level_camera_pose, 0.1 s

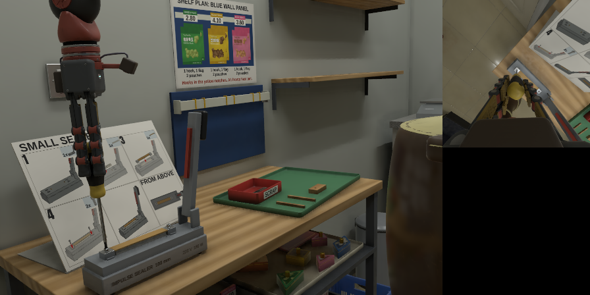R -236 139 728, 1 100 0, -6 0 100, 32. Camera 380, -1 17 99, 100 5 0
R441535432501600500494500600032

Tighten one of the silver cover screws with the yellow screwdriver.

R441535432501600500543499590022
